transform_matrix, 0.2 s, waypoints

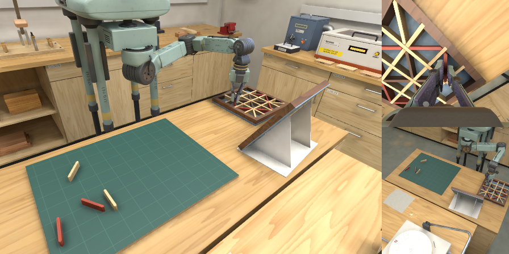R 485 374 58, 0 0 -100, -69 -73 0, 7. Base. Camera 1146 -441 548, -65 53 -55, 61 79 4
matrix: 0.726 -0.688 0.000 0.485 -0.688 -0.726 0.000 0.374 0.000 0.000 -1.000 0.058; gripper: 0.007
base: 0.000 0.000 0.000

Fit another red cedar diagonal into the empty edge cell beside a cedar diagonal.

matrix: 0.726 -0.688 0.000 0.485 -0.688 -0.726 0.000 0.374 0.000 0.000 -1.000 0.053; gripper: 0.000
